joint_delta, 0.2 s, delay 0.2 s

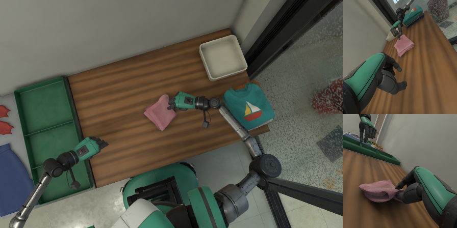R joints 30 68 -32 98 140 -47 -71, 502 -220 75, 12 57 -81, 49 68 55, 0, tips 9 35 125, 18 52 126, 6 45 63, -10 43 56, -22 42 51. L joints 69 77 -67 126 109 -43 -37, 418 130 120, 7 -24 -97, -30 92 -25, 17, tips 15 -24 124, 15 -70 125, 6 -43 74, -10 -40 66, -21 -39 60. Torso joints 203. Base. Camera 301 -155 1164, 16 -5 -99, -32 -95 0

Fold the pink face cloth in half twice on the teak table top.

R519513474509438519531500t507514496i501487495m500500500r500499501l501499501 L500500500500500500500499t500501500i500501500m500500500l500500500 B500500500
